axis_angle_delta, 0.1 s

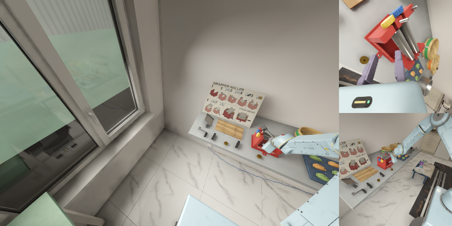R 689 -124 139, 71 -2 -70, 66 -34 67, 40. Base. Camera 12 226 749, 64 37 -67, 50 -87 0

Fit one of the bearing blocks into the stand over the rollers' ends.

position: -2.7 3.3 -0.6; rotation: 0.64 0.18 -0.75 22.6; gripper: 3.7
base: 0.0 0.0 0.0
